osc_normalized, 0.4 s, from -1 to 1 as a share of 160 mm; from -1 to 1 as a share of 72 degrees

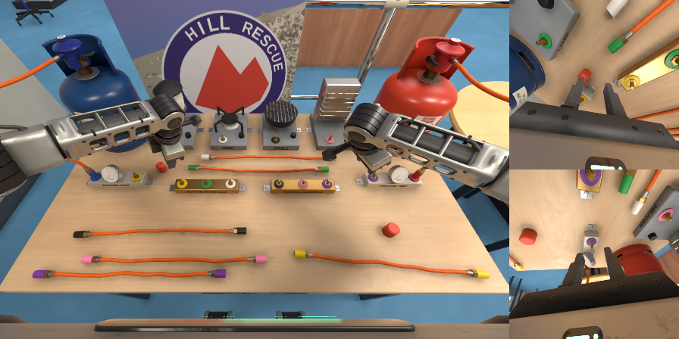R 464 -308 863, 19 -45 -87, 93 37 1, 37. L 510 261 825, 12 32 -94, -83 -48 -27, 37. Base. Head 0 54. Camera 113 0 1323, 58 0 -81, 0 -100 0

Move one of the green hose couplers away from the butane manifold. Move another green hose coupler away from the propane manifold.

[0.287, 0.377, -0.207, 0.180, 0.052, -0.207, 0.32, 0.106, -0.278, -0.012, 0.052, 0.166, -0.299, 0.33, 0.000, 0.000, 0.000, 0.000, 0.000]
